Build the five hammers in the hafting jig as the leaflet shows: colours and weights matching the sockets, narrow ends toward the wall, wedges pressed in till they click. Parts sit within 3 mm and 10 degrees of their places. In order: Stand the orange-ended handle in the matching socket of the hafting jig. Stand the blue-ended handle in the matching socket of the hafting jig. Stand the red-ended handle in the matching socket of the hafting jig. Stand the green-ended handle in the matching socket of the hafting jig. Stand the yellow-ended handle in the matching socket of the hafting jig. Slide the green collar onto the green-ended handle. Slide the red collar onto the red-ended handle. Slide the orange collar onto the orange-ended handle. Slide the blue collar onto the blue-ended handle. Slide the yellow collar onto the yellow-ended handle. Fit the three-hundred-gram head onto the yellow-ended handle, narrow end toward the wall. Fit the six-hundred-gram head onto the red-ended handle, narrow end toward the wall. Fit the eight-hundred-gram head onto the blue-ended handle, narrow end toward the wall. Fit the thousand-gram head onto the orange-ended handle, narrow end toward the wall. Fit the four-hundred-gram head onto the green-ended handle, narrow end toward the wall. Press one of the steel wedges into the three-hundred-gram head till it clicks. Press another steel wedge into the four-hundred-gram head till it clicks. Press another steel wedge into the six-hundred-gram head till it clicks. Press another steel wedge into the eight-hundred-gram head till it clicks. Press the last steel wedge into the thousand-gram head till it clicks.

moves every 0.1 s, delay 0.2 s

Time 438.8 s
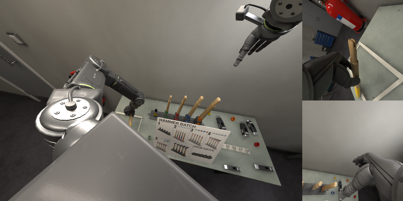C555 R583549334500600500563500577081t513490603i518589604m503590605r489590602l476588586e600513247 L464673339505593464597486478012t513479604i513448605m506462553r492464547l482464543e441567340 E539555

L495470508508514496500
L492471514510517494500e473480491
L490471519512519492500
L489469523513519491500
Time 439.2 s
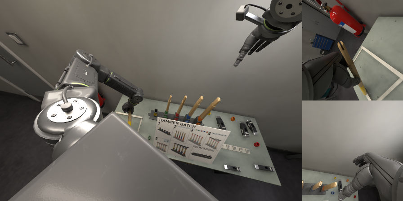C555 R583549334500600500563500577081t513490603i518589604m503590605r489590602l476588586e600513247 L463661340505595468594485470011t513479604i513448605m506462553r491464547l482464543e434561339 E539555

L490468524513518490500
L491466526513518490500
L492465526513518490500
L494465526514518490500
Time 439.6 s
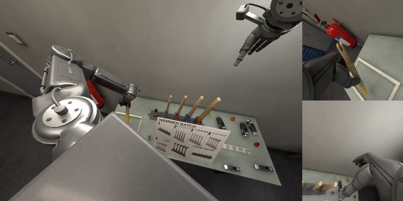C555 R583549334500600500563500577081t513490603i518589604m503590605r489590602l476588586e600513246 L460651349509598480583482447011t513479604i513448605m506462553r491464547l482464543e420554333 E539555

L497464525514518489500
L500465524513518489500
L504464523513519489500
L508465521512519490500
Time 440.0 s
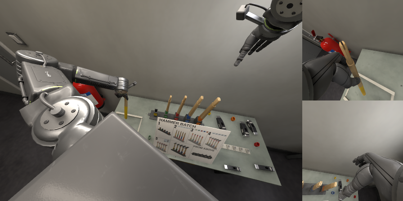C555 R583549334500600500563500578081t513490603i518589604m503590605r489590602l476588586e600513247 L458639359518598493567482428011t513479604i513448605m506462553r491464547l482464543e407551321 E539555

L514465519511520491500
L519466516510521491500
L526469512509522492500
L533471507508522493500
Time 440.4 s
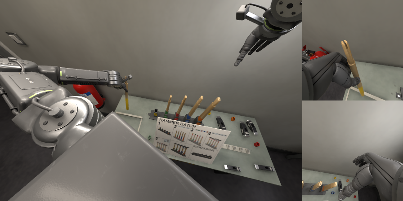C555 R583549335500600500563500577081t513490603i518589604m503590605r489590602l476588586e600513247 L461627367529596501547486413011t513479604i513448605m506462553r491464547l482464543e399550311 E539555

L542476500506523496500
L550480494504524497500
L558489487502524499500
L563496481500523500500
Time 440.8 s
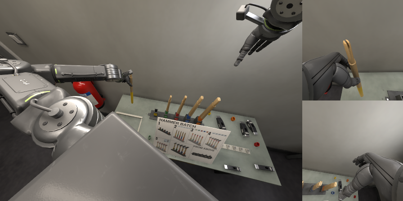C555 R583549335500600500563500577081t513490603i518589604m503590605r489590602l476588586e600513247 L471617371537593501521492403011t513479604i513448605m506462553r491464547l482464543e399550310 E539555

L565506475499522501500
L563514472499521500500
L556525472500519497500
L548532476501517493500
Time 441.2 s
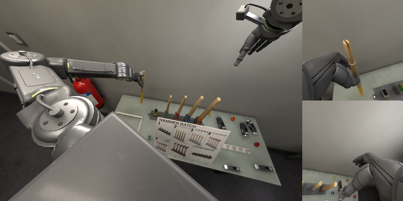C555 R583549335500600500563500577081t513490603i518589604m503590605r489590602l476588586e600513247 L492615365536593491493493400011t513479604i513448605m506462553r491464547l482464543e407549321 E539555

L536532482502512491500
L525527488501508492500
L513517493501504494500
hold
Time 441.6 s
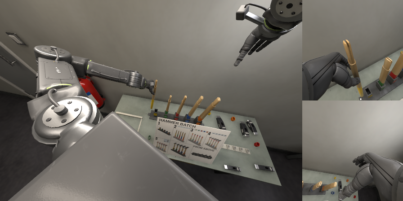C555 R583549334500600500563500577081t513490603i518589604m503590605r489590602l476588586e600513247 L510625357538591484473495404011t513479604i513448605m506462553r491464547l482464543e418552331 E539555

L501502498
hold
hold
hold
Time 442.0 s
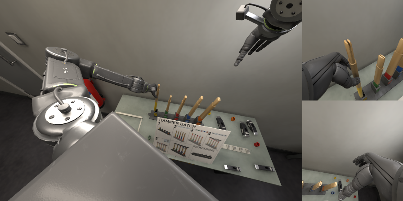C555 R583549334500600500563500577081t513490603i518589604m503590605r489590602l476588586e600513246 L513630355542589483469497405011t513479604i513448605m506462553r491464547l482464543e421554333 E539555

hold
hold
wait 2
L501499498
L504499497e506499504
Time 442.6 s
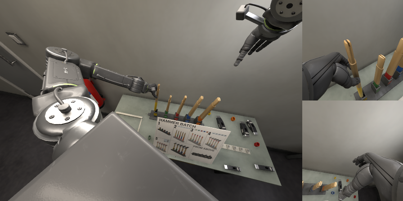C555 R583549334500600500563500577081t513490603i518589604m503590605r489590602l476588586e600513247 L513630355542589483469497405011t513479604i513448605m506462553r491464547l482464543e421555333 E539555

L506500496e507499505
L506500496e508500505
L504502497e507501504
L502504497
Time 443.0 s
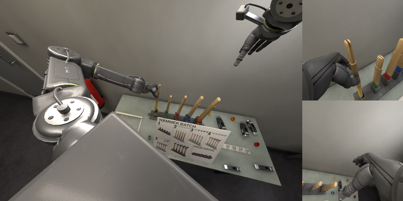C555 R583549334500600500563500577081t513490603i518589604m503590605r489590602l476588586e600513247 L515630355542589483469497405011t513479604i513448605m506462553r491464547l482464543e422554334 E539555

L501506498
L500506498
L500506499
L500506498
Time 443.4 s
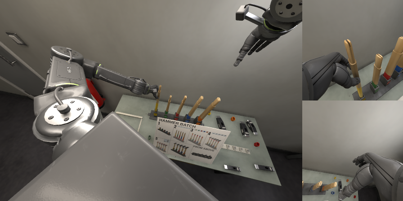C555 R583549334500600500563500577081t513490603i518589604m503590605r489590602l476588586e600513247 L515631354542589483469497405011t513479604i513448605m506462553r491464547l482464543e424555335 E539555

hold
hold
hold
L499507499
